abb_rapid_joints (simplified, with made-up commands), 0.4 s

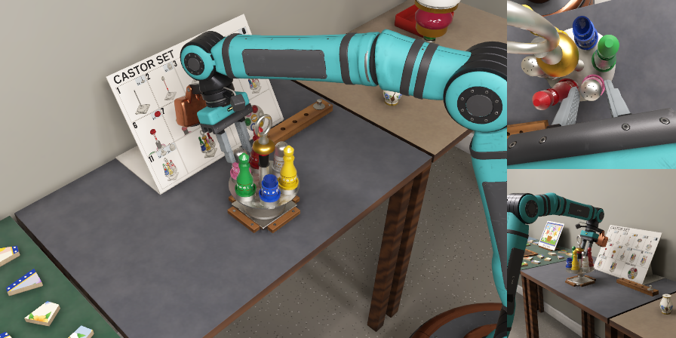R joints -37 17 86 6 98 16, 594 427 152, -36 -13 -93, -34 94 0, 40. Camera -358 830 1009, 68 -31 -66, -43 -90 -2
MoveAbsJ [-36.7,16.9,86.4,6.3,97.7,16.3], v10, fine, tool0;
g_MoveTo 40.1;

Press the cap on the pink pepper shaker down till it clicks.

MoveAbsJ [-36.7,16.0,84.9,6.4,100.0,16.6], v60, fine, tool0;
g_MoveTo 45.0;
